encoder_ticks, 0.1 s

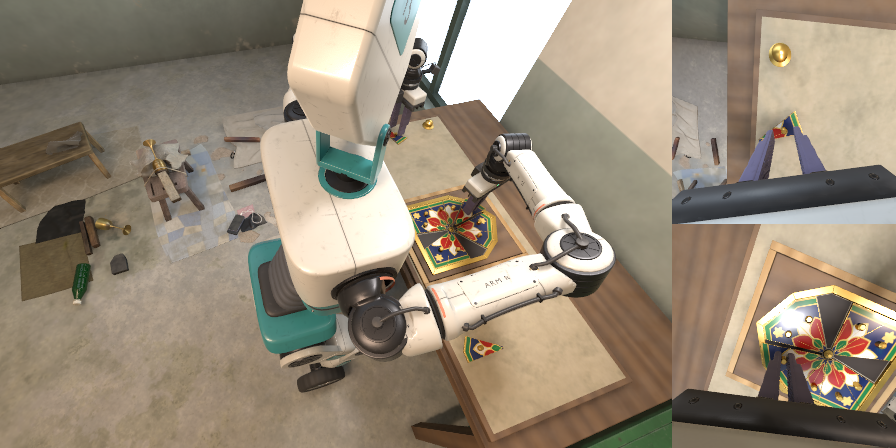R joints 104 5 -105 80 -77 75 -32, 483 41 62, 9 5 -100, -96 -27 -10, 11. L joints 90 78 -86 106 91 -94 43, 409 414 64, 0 0 -100, 25 -97 0, 35. Torso joints 276. Base. Camera -64 -324 795, 18 49 -85, 96 -29 3
3234,2100,850,2962,1167,2901,1680,11,3073,2931,1068,3258,3083,983,2537,35,276,0,0,2048

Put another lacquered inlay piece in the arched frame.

3229,2101,847,2963,1163,2897,1680,0,3073,2931,1068,3258,3083,983,2537,35,276,0,0,2048
